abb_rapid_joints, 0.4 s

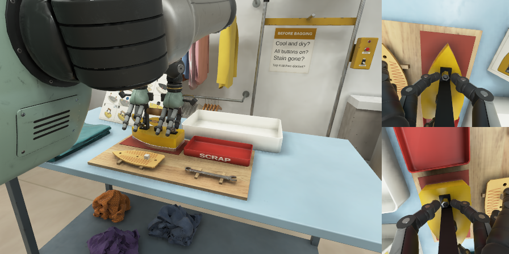R joints 104 11 -119 73 -68 21 -23, 619 -91 99, 0 0 -100, -100 9 0, 18, tips 0 -19 145, 23 100 131, 0 17 147, -23 94 136. L joints 104 7 -121 70 -66 23 -25, 621 55 97, 0 -1 -100, 100 0 0, 18, tips 0 19 145, 23 -100 131, 0 -17 146, -23 -97 134. Torso joints 708. Base. Camera -168 -405 417, 89 28 -35, 31 -95 3
T_ROB_R: MoveAbsJ [104.3,11.2,-119.5,73.0,-68.4,20.8,-22.6], vmax, fine, tool0;
T_ROB_R: g_MoveTo 17.5;
T_ROB_R: Set_thumb [0.0,-18.5,144.7];
T_ROB_R: Set_index [23.0,100.4,130.8];
T_ROB_R: Set_middle [0.0,16.7,146.6];
T_ROB_R: Set_ring [-23.0,94.2,136.3];
T_ROB_L: MoveAbsJ [104.3,6.6,-120.6,70.3,-66.2,22.7,-25.1], vmax, fine, tool0;
T_ROB_L: g_MoveTo 17.7;
T_ROB_L: Set_thumb [0.0,18.8,145.3];
T_ROB_L: Set_index [23.0,-100.4,131.0];
T_ROB_L: Set_middle [0.0,-16.5,146.4];
T_ROB_L: Set_ring [-23.0,-97.0,134.0];
Set_torso [707.8];
Set_base [0.0,0.0,0.0];

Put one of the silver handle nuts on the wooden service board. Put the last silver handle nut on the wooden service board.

T_ROB_R: MoveAbsJ [102.3,12.0,-115.8,72.0,-71.4,18.4,-6.9], vmax, fine, tool0;
T_ROB_R: g_MoveTo 10.1;
T_ROB_R: Set_thumb [0.0,-14.5,144.7];
T_ROB_R: Set_index [23.0,101.8,129.0];
T_ROB_R: Set_middle [0.0,11.7,146.6];
T_ROB_R: Set_ring [-23.0,102.4,129.4];
T_ROB_L: MoveAbsJ [106.0,6.0,-123.8,71.6,-62.8,24.6,-40.5], vmax, fine, tool0;
T_ROB_L: g_MoveTo 8.2;
T_ROB_L: Set_thumb [0.0,12.9,144.4];
T_ROB_L: Set_index [23.0,-102.2,129.1];
T_ROB_L: Set_middle [0.0,-11.5,146.4];
T_ROB_L: Set_ring [-23.0,-102.2,129.7];
Set_base [0.0,0.2,0.0];
